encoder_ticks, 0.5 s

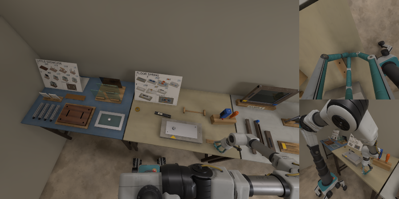R joints 35 100 -83 99 -88 41 61, 241 -568 12, 0 0 -100, -46 89 0, 2, tips 0 -7 199, 4 3 199, -8 4 199. Torso joints 430. Base. Camera 46 -13 1159, 50 0 -87, -1 -100 -1
2441,3190,1106,3171,1050,2516,2740,2,0,-7,199,4,3,199,-8,4,199,430,0,0,2048

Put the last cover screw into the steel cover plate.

2434,3195,1105,3177,1051,2508,2514,0,0,-7,199,5,3,199,-5,3,199,430,0,0,2048
